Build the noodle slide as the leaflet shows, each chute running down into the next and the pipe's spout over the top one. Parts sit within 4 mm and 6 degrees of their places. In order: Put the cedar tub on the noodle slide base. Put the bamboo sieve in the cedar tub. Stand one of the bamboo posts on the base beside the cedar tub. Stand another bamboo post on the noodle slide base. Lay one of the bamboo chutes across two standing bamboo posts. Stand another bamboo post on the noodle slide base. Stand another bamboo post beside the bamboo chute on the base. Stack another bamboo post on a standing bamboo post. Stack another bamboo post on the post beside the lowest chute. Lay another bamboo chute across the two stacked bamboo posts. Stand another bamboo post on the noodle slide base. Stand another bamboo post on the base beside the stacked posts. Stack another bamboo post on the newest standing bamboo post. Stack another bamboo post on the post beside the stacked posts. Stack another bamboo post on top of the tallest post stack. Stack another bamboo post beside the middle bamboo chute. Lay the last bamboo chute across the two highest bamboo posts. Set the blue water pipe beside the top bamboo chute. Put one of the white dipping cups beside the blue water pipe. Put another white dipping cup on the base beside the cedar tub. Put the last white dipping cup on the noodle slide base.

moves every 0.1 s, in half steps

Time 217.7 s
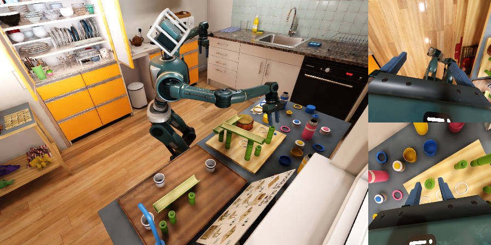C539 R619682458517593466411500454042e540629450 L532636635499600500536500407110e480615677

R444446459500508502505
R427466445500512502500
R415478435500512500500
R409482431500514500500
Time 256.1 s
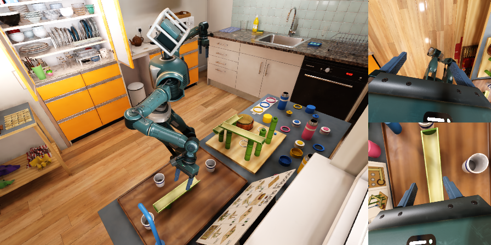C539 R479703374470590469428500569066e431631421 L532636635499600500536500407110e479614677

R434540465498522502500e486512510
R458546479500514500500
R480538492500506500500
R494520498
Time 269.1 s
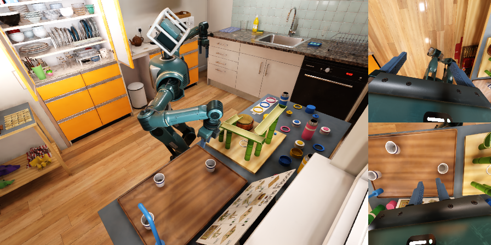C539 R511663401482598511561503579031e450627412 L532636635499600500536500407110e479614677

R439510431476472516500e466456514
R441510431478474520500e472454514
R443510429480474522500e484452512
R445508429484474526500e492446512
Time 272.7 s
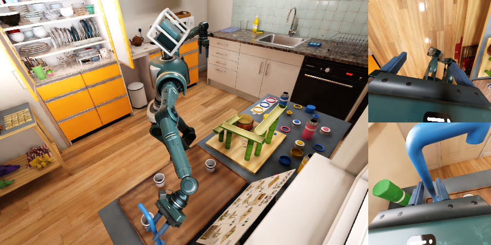C539 R456682313433547442435500576031e471624409 L532636635499600500536500407110e479614677

R498500500
R500500502500500500478
hold
hold
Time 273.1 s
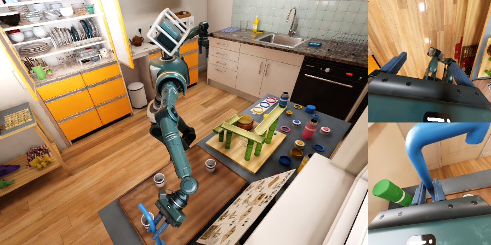C539 R456682313433547442435499576016e471624409 L532636635499600500536500407110e479614677

hold
hold
hold
R500500498498500498493
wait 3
R500500500498500500500
hold
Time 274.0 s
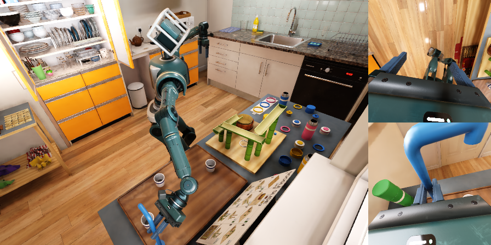C539 R456682313433547443435499576015e471624409 L532636635499600500536500407110e479614677

R500500498
hold
hold
R500476500
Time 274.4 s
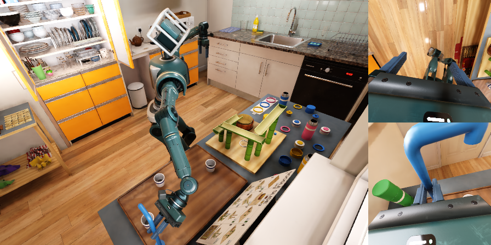C539 R456682313433547443435499576015e471624409 L532636635499600500536500407110e479614677

R504450500
R520430502500496498500e474460506
R542432507500492500500
R570444513500486500500
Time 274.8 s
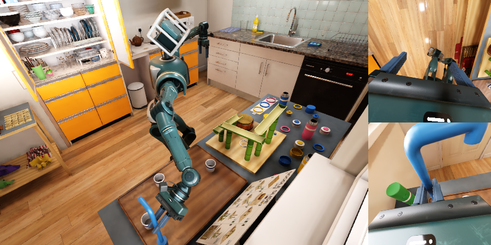C539 R460670314435547441433500574015e467616410 L532636635499600500536500407110e479614677

R592456519500482500500
R606462527500480500500
R608464531500480502500
R606464533498478502500e500494500
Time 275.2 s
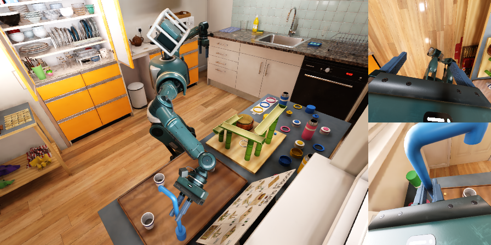C539 R481662319443547433423500564015e466611411 L532636635499600500536500407110e479614677

R604464537498478500500e500498500
R601466541500480498500e504500500
R599466547500480500500e508504498
R599464551500480500500
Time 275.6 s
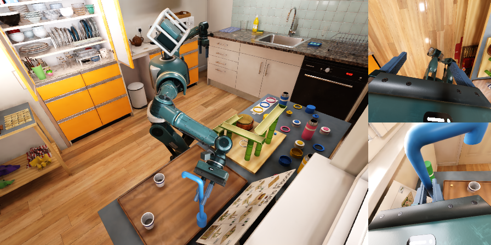C539 R502655328454547425414500552015e467611411 L532635635499600500536500407110e479614677

R597466553500478500500
R593466557500478500500
R591466559500480500500
R591466563500480500500
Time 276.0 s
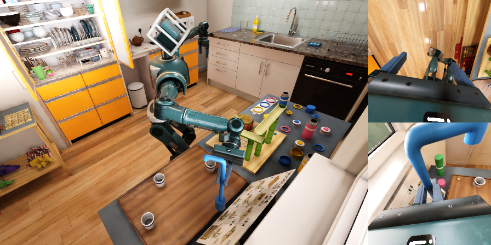C539 R522647340466547419408500538015e470614410 L532636635499600500536500407110e479614677

R591466565498478500500e532554492
R587464569494478494500e534568492
R585464571492480486500e540576498
R583464571492480482500e548576505
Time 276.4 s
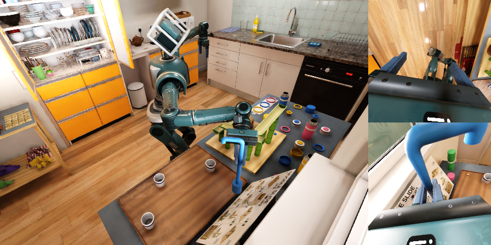C539 R541640355481546413403505524015e477627409 L532636635499600500536500407110e479614677

R579466573492480484500e554558507
R569470569494482492500e550528509
R563470563498484498500e548504509
R561474563500484500500e550496511
